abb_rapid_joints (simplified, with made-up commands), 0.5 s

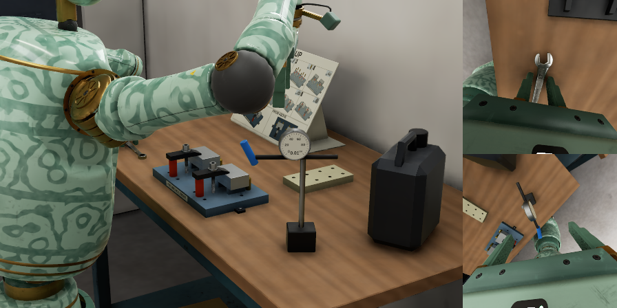R joints 148 67 -99 113 -120 147 -152, 397 -333 333, -1 0 -100, -61 -79 0, 110. L joints 80 86 -86 124 105 -91 -28, 381 399 13, 0 1 -100, 100 -7 0, 28. Torso joints 225. Base. Camera -329 -1454 716, 45 82 -35, 87 -49 -1
T_ROB_R: MoveAbsJ [148.2,67.1,-99.5,112.5,-119.6,147.3,-152.2], v10, fine, tool0;
T_ROB_R: g_MoveTo 110.0;
T_ROB_L: MoveAbsJ [80.5,86.1,-85.9,124.1,104.6,-90.7,-27.9], v10, fine, tool0;
T_ROB_L: g_MoveTo 28.0;
Set_torso [224.5];
Set_base [0.0,0.0,0.0];

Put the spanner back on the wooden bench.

T_ROB_L: MoveAbsJ [87.7,88.5,-77.7,133.1,121.2,-107.1,-15.5], v200, fine, tool0;
T_ROB_L: g_MoveTo 72.6;
Set_base [-0.1,-0.1,0.0];
